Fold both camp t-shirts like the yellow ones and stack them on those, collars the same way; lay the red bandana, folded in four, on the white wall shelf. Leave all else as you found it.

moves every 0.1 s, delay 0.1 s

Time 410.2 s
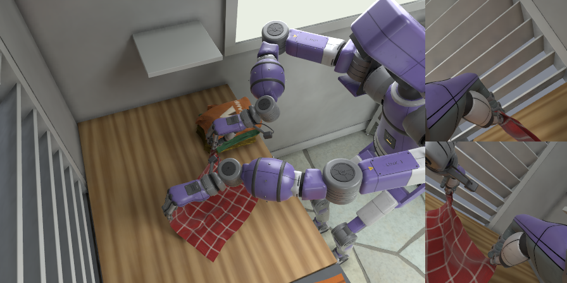C552 R500716420458591493410458486000t513542625i521548625m504550626r488546622e555663499 L465714359448582478576557532000t514460625i522450626m504453626r488453622e581676359

R505496506500502500500 L492493514500503501500
R505495506500502500500 L493493514500503502500
R504496504500502500500 L494495512500503501500
R503498503 L496497507499502501500e500498524
L498498504e500499515
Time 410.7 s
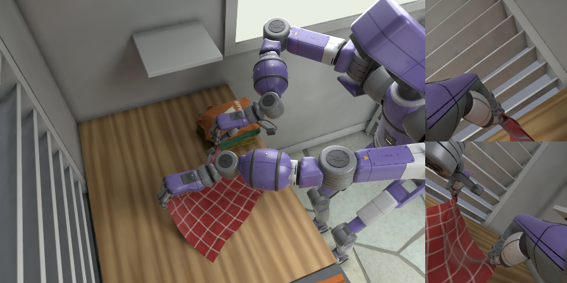C552 R503713423458591495410458490000t513542625i521548625m504550626r488546622e556662501 L461711366445581481576558527000t514460625i522450626m504453626r488453622e580675370

Le500500505
hold
hold
hold
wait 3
R500502500 L500503501500502501500
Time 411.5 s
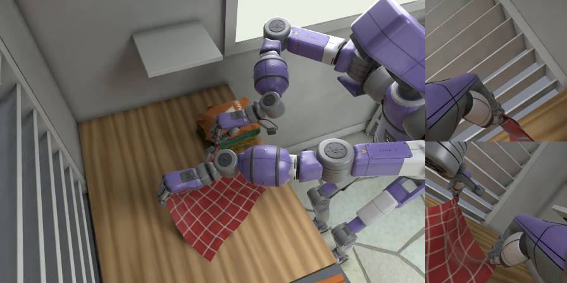C552 R503713423458591495410458490000t513542625i521548625m504550626r488546622e556662502 L461711367444581480576559526000t514460625i522450626m504453626r488453622e580675374

R500505500 L500507502499503503500
R501508500 L500512501498505506500
R502511501 L499516503498507507500
R503514502 L500519502499508507500
R506515502 L502521502499507506500
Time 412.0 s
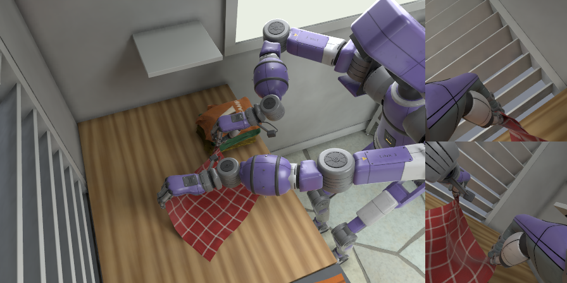C552 R504717424458591495410458490000t513542625i521548625m504550626r488546622e556663501 L460716368436575484573566518000t514460625i522450626m504453626r488453622e581678368

R510511497 L507516496500503501500e505512480
R514507492 L511507491501499496500e505504462
R516504487 L514500485502497494500e504497459
R517503486 L516502486502496492500
R516503487 L516502487502496492500
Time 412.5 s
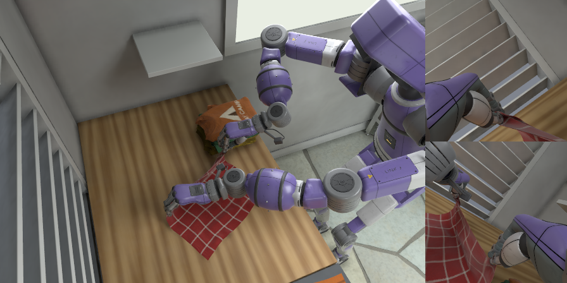C552 R511722419458591495410458490000t513542625i521548625m504550626r488546622e554667497 L467722364439578485576563519000t514460625i522450626m504453626r488453622e584682353

R516505487500501499500 L516504487502496492500
R516505486500502499500e491502481 L515504487502495492500
R517506486501502498500 L515506487502494492500
R515506487501502498500 L515507487503494492500
R515508487500502497500 L515507487503494493500
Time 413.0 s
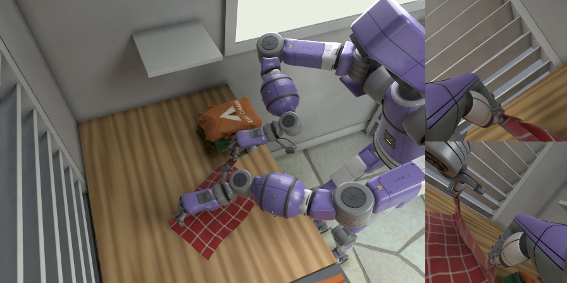C552 R520725412460592497409460492000t513542625i521548625m504550626r488546622e550670487 L476725356453587483582550529000t514460625i522450626m504453626r488453622e587680342

R515509487500503497500 L514508488502495493500
R515509488 L514509488502495493500
R515511488500502498500 L514510488503495493500
R515512488 L513511488503495493500e504498492
R514512489500501498500 L512512489503496494500e503498493
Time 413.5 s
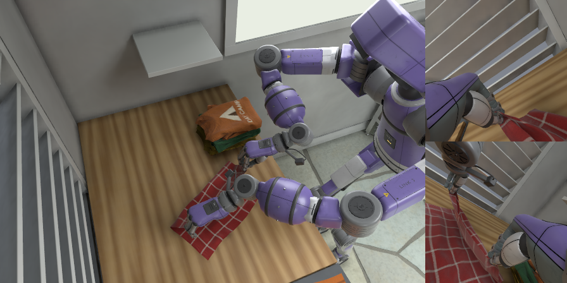C552 R528730406463593498407463496000t513542625i521548625m504550626r488546622e548674479 L483730350465592484584539538000t514460625i522450626m503453626r488453622e589680338

R513513490500501498500 L512513488503496495500
R513514490500502499500e499510482 L512515489503497494500
R513515491e500510482 L511515490503497494500
R510512493500501499500 L508511491502497496500
R507509495 L506508494501498497500
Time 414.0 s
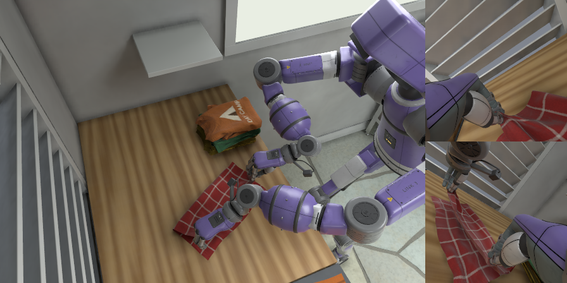C552 R536738400465594499406465498000t513542625i521548625m504550626r488546622e547681468 L490738344476596487584527546000t514460625i522450626m503453626r488453622e591681334

R504505497 L504505497
hold
hold
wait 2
R501502499 L501502499501499499500
R503504497 L502504497502499498500
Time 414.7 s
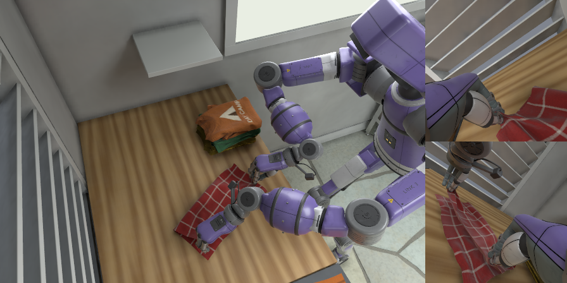C552 R537739399466594499406466498000t513542625i521548625m504550626r488546622e548683467 L492739343478597488584525547000t514460625i522450626m503453626r488453622e592682333

R506507496500501500500 L503506495502499496500
R508508495 L504508494503498495500
R508509494500501500500 L505509494503497495500
R508509494 L505509493503498494500
R509509494500501500500 L505509493503498494500
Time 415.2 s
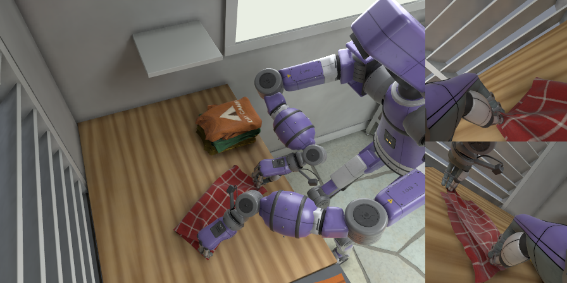C552 R540743397466594500406466500000t513542625i521548625m504550626r488546622e549686463 L494743341486599491584516551000t514460625i522450626m503453626r488453622e592682334

R508509495 L505508494503498495500
R507508496500501500500e502505490 L504507495503498496500
R505505497500501500500 L502505496502498497500
hold
hold
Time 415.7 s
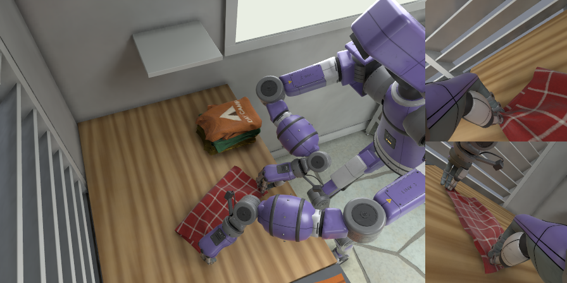C552 R544747395466594500406466501000t513542625i521548625m504550626r488546622e550690458 L496747338494600496583507555000t514460625i522450626m503453626r488453622e591683335

R500500500
hold
Rr500501500
Rt503506498i499499500m500501499r499506500 L501500499t501493497i498503499m500498499r499495500
R500500499t502494499i500511501m500510499r500511500 Lt501505499i499491500m500487500r499485501
Rt502485499i500517501m500516500r499518500 Lt501513500i499486501m501482500r499483500
Rt502484500i500518500m501514500r500514500 Lt501515500i500485499m501483500r501489499
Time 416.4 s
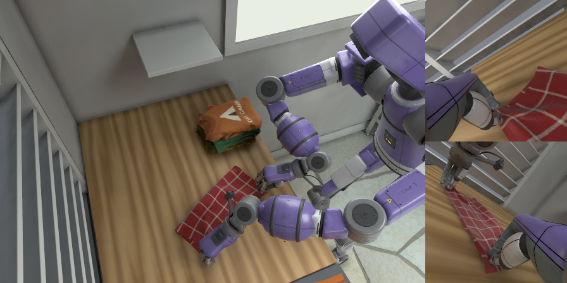C552 R544747394466594500406466501007t514536624i521557626m504560625r487558622e550690458 L496747338494600496583507555007t515464624i521443626m504441625r486440622e591683335

Rt501489500i500511499r500510500 Lt500510500i500489499m500491500r501492499
Rt500496500 Lm500497500
Li500498500
hold
R501500500i500499500
Lt500499500
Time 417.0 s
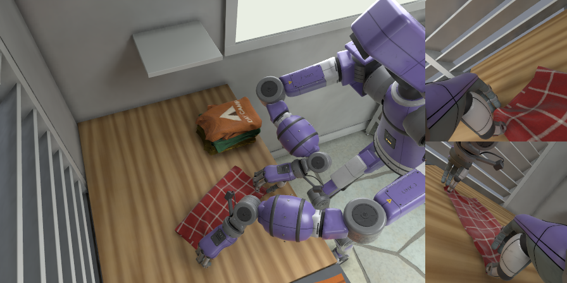C552 R544747394466594500406466501027t515526624i521568625m504568625r487568622e550690458 L496747338494600496583507555027t515474624i521432625m504433625r487432621e591683335

L500500499
R501500499
hold
R501499499 L500499499
R502495499 L501495498
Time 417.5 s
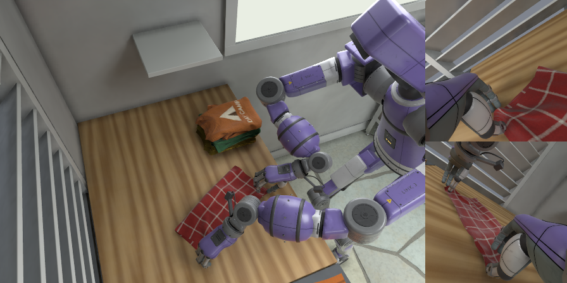C552 R544747394466594500406466501027t515526624i521567625m504568625r487568622e550690457 L496747337494600496583507555026t515473624i521432625m504433625r487432621e591683335

R503489499 L503489498
R503482499 L505482499
R502477500500499499500 L506477499
R498476502500496498500e493482509 L507476501e505485486
R494479504500493496500e493478517 L508478502
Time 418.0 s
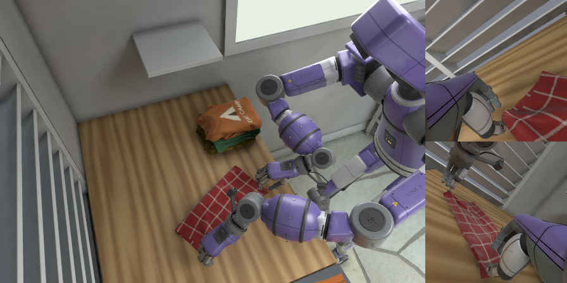C552 R546739394467594500406467500027t515526624i521567625m504568625r487568622e548685459 L499739337494600496583508555026t515473624i521432625m504433625r487432621e594678328

R492482505501492495500 L509482503
R491484506501491495500 L508485504
R491487506500490495500 L508489503
R490489507500491495500 L508489503
R492492506501493496500 L506492502
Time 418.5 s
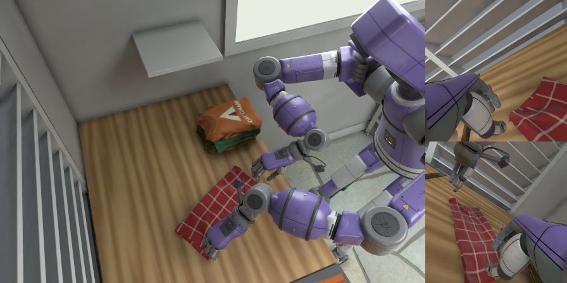C552 R542730396475597496404474486027t515526624i521567625m504568625r487568622e547677469 L503731338494600496583508555026t515473624i521432625m504433625r487432621e596675324

R495494503501495497500 L504495501
R497497501500497498500 L502498501
hold
hold
hold
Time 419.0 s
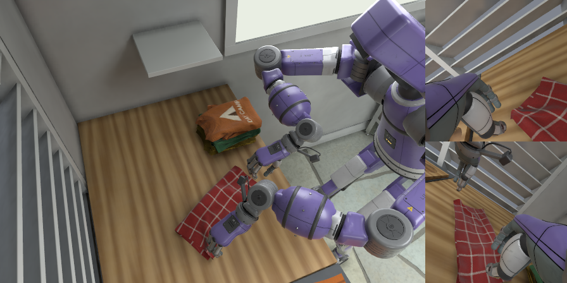C552 R539728398480598495405479477027t515526624i521567625m504568625r487568622e547673476 L505728339494600496583507555026t515473624i521432625m504433625r487432621e597674322

R493500501500497499500t500497500i500504500m500503500r500503500 L505500503501501500500t500503500i500497500m500497500r500497500
R484501501500493498500t500496500m500504500r500504500 L511500507501503500500t500504500i500496500m500496500r500496500
R475501500500489498500e504489521 L516500512501504501500t500504500
R469501500500487497500e505488522 L519501515501504501500r500498500
R466501500500485496500e506490521 L520502516502505500500
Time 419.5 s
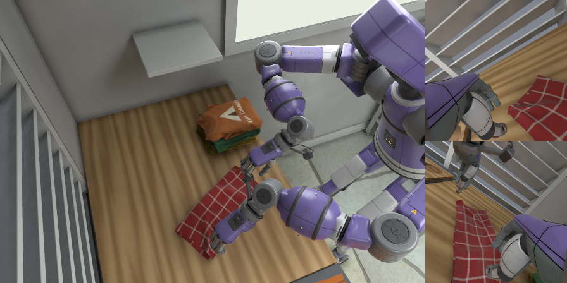C552 R533728398483598493407481468034t515522624i521571625m504571625r487571622e548671482 L509728342493600497585507552033t515477624i521429625m504429625r487429621e600674319

R467502499499485496500e505492517 L519502516502505500500
R468502497499485497500e502491508 L518502516502504500500
R470503497500485497500 L516504516502503500500
R470503496501485497500 L514504516502503500500
R473504496501485497500 L512504516501503500500e502500499
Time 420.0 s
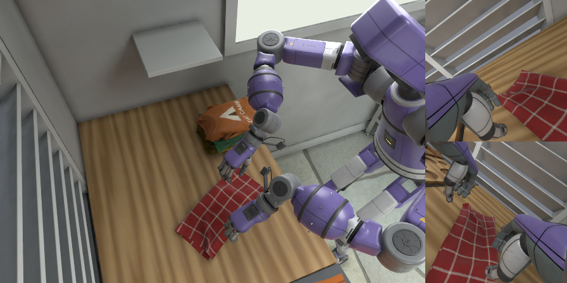C552 R515730397493599490420488441034t515522624i521571625m504572625r487572622e550665488 L520729352492600501589507545034t515478624i521429625m504429625r487428621e605676314

R475505495501485497500 L510506516501503499500
R476506495501485497500 L507506516502503499500
R478508495502485497500 L505508516
R481507494502485498500 L503508516501501499500
R485509495502486499500 L500510515501501499500
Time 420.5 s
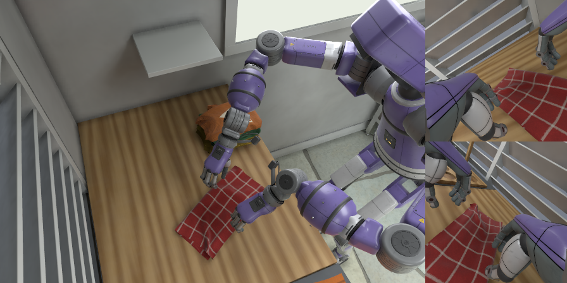C552 R503732394501600491437494422034t515522624i521571625m504572625r487572622e547662481 L524732360493600504591505541034t515478624i521429625m504429625r487428621e604678315

R489512494502485499500 L496512515501501499500
R494520491502485499500 L490519514501499498500
R497526488502487499500 L486526513501498498500e486510520
R499524489502490499500 L487523510501498498500
R501517491501493500500 L490516506501498499500
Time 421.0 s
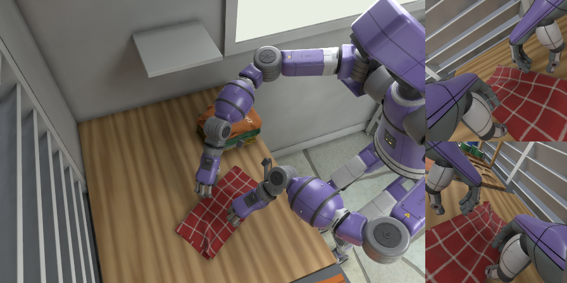C552 R498741390506600496459499409034t515522624i521571625m504572625r487572622e546672470 L521742368496600506591501541034t515478624i521429625m504429625r487428621e599682323

R502509496 L495509503
hold
hold
hold
R500502500 L500502500
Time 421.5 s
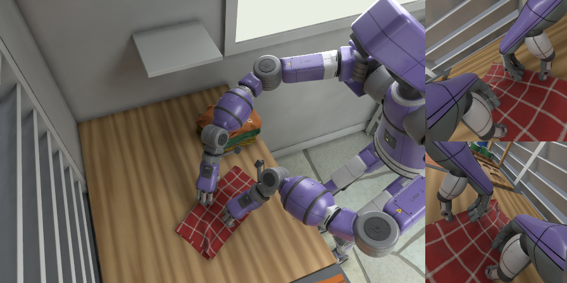C552 R498746388506600497465500406034t515522624i521571625m504572625r487572622e546676467 L518746370497600506590500543034t515478624i521428625m504429625r487428621e597685326

R500504500 L500504500
R501507500 L500507500
R501509501 L500509500
R501509501 L500509500
R500506501 L500506500
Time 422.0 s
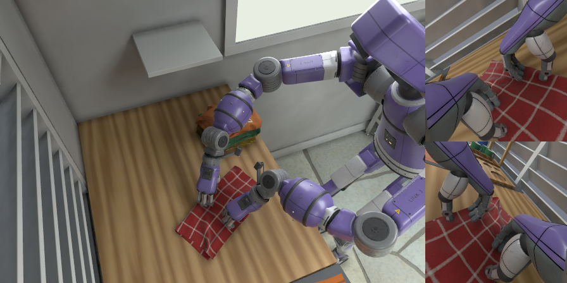C552 R498749388506600497465499406034t515522624i521571625m504572625r487572622e547678466 L518750370497600506590500543034t515478624i521428625m504429625r487428621e597687327

hold
Rm499500500
hold
Lm500499500
Rm500500501
Rt500503500i500499500m500498500r500496500 Lt500497500i500502500m500502500r500502500
Rt500505500i500496500m500496500r500494500 Lt500495500i500504500m500504500r500505500
Rm500496500r500494500
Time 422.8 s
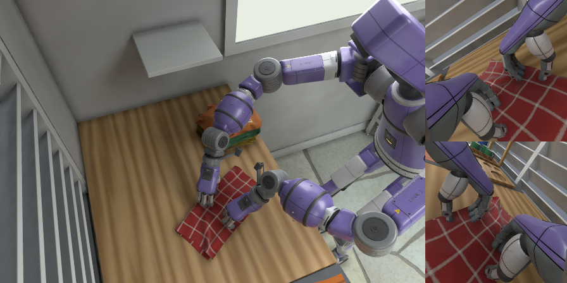C552 R498750388506600497465499406032t515523624i521570625m504570625r487570622e547678466 L518750370497600506590500543033t515477624i521430625m504430625r487429621e597687327

Rt500505500i500496500m500496500r500494500 Lt500495500i500504500m500504500r500505500
Rt500505500i500497500m500496500r500494500 Lt500495500i500504500m500504500r500505500
Rt500505500i500496500m500496500r500494500 Li500504500m500504500r500505500
Rt500505500m500496501r500494500 Lt500495500i500504500m500504500r500505500
Rt500505500i500496501m500496501r500494500 Lt500495500i500504500m500504500r500505500
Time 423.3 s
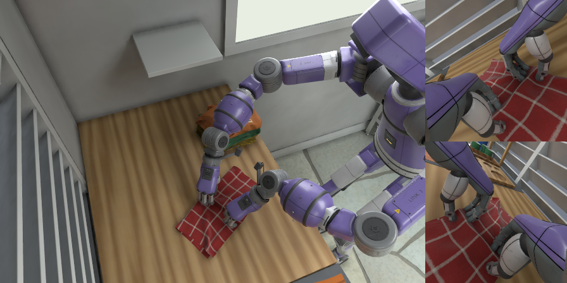C552 R498749388506600497465499406020t515529625i521564625m504564625r487560622e547678466 L518750370497600507590500543021t515472625i521436625m504435625r487437621e597687327

R500504500t500505500i500496500m500495500r500494499 Lt500494500i500505500m500504500r500505500
R500504501t500505500i500495500m500495500r500494499 L500504499t500494500i500505500m500505500r500505500
Rt500506500i500494500m500495500r500494500 Lt500494499i500505500m500505500r500505500
Rt500506500i500495500m500495500r501495500 Lt501493499i500506500m500505500r500505500
Rt500507500i500494500m500495500r501496500 Lt500494500i500506500m500505500r500505500
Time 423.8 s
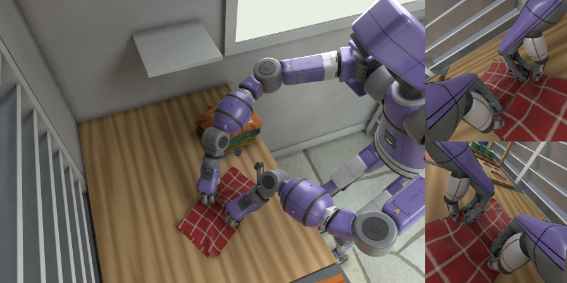C552 R498749388506600497465499406006t516536625i521557626m504557625r487550622e547678466 L518750370496600506590501543007t515464624i521443626m504442625r487446622e597687327

Rt499507499i500494499m500495500 Lt500495500i500507499m500505500r500505500
Rt499509499i500493499m500495500 Lt500495500i500507499m500505500r500505500
Rt499504499i499496499m500495500 Lt500493500i499507499m500505500r500504500
Ri499497499m500494500 Lt500497499i499507498m500506500
Rt500508497i499494498m500498498 Lt501490497i499506498m500503499
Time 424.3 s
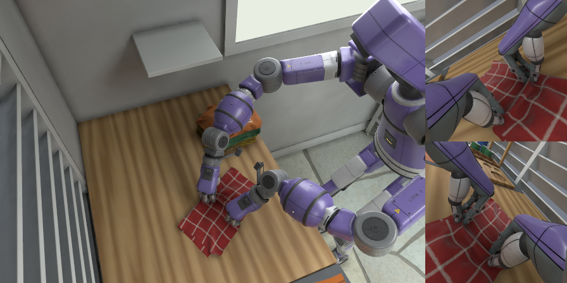C552 R499749387506600497465499406001t515537626i521554627m504552626r488548622e547678466 L518749370496600507590501543000t515462626i521448626m504446626r487453622e597687327

Rt501514495i499491497m500498498 Lt501483495i499509497m500504498
Rt501520493i499488496m500497497 Lt502478493i499511496m500505497
Rt501521493
Rm501495498
hold
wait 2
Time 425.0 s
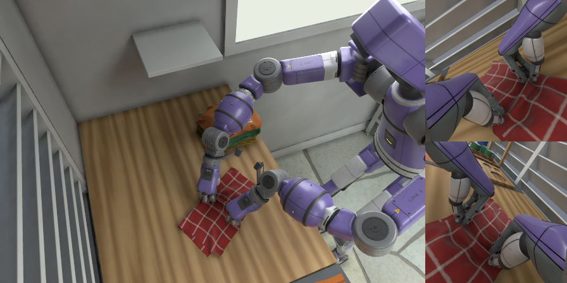C552 R499749387506600496465499406000t515538626i521554627m504552626r488548622e547678466 L518749370496600507590501543000t515461626i523448626m504447626r487453622e597687327

hold
Lt501479493
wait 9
R500502502 L501502498
R500499502 L501499498
R499495502 L501495499m500506497
R499491501501500500500e498490501 L501491499
R499488501 L500489499
R500488501 L500489499
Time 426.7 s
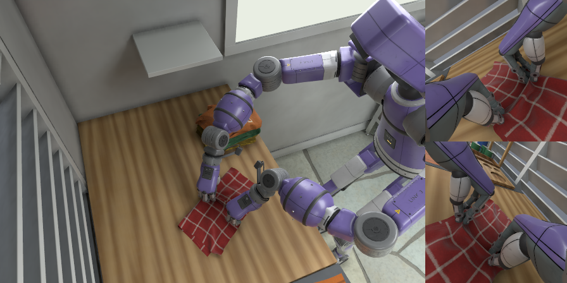C552 R499747388507600497465500406000t515539626i522554627m504552626r488548622e546676467 L518747370496600507590500543000t515461626i523448626m504447626r487453622e597686327

R499488501 L500488500
R499489500 L500489500e498491498
R499491500 L501491499
R500493501 L501493500
L500497500
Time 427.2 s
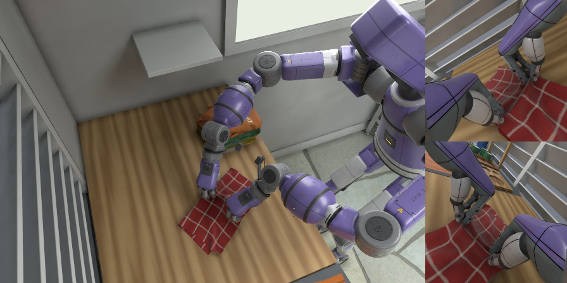C552 R499741387506600498465500406000t515539626i522554627m504552626r488548622e546673468 L518741370497600506590500543000t515461626i523448626m504447626r487453622e597682325

R499499501
hold
hold
hold
R499497500 L500498500
R499494500 L500494500
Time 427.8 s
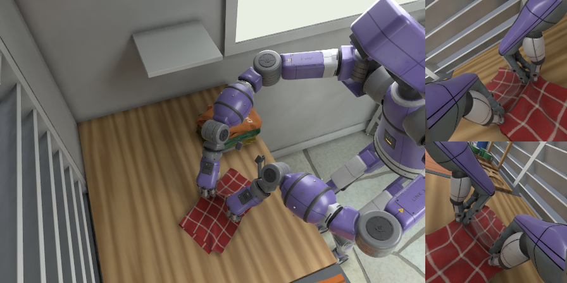C552 R499740388507600498465500406000t515539626i522554627m504552626r488548622e546672468 L518740370497600506590500543000t515461626i523448626m504447626r487453622e597682325

R500490501 L501490500
R500488501 L501488499
R500487500 L500487499
R499487500 L500488499
R499489500 L500490500
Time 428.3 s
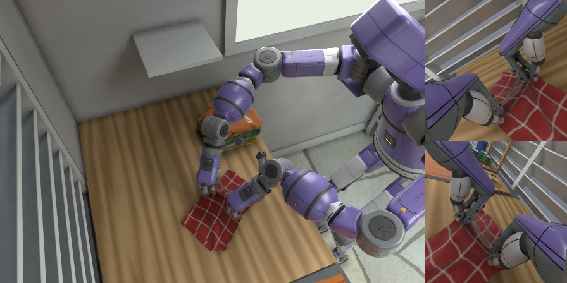C552 R499734388506600498465500406000t515539626i522554627m504552626r488548622e545670469 L518734370497600506590500543000t515461626i523448626m504447626r487453622e596680325

R500492500 L500493500
L500496500
hold
R499500501
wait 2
R500502500 L501503499
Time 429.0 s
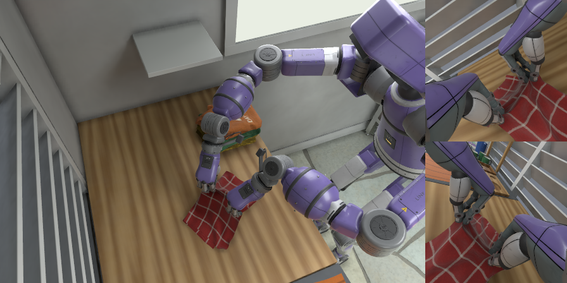C552 R499732388507600498465500406000t515539626i522554627m504552626r488548622e545668470 L518732370497600506590500543000t515461626i523448626m504447626r487453622e596678324

R500505500 L501506499
R500509500 L500510499
R500511501e500503498 L500512500
R500512500e500503497 L501513500
R499511500 L501513500
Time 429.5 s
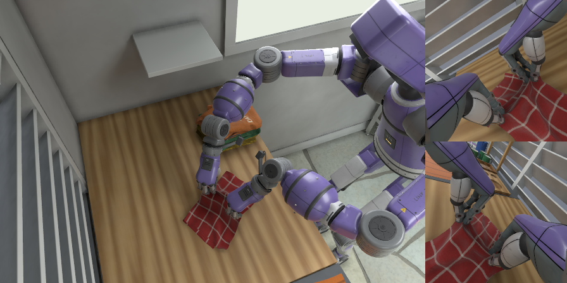C552 R499735388507600498465500406000t515539626i522554627m504552626r488548622e545669469 L518735370497600506590500543000t515461626i523448626m504447626r487453622e596680325

R500512500 L501514499
R500511500 L500514499e500503502
R500512500 L500514500
R499512501 L500513500
R499510501 L501511500
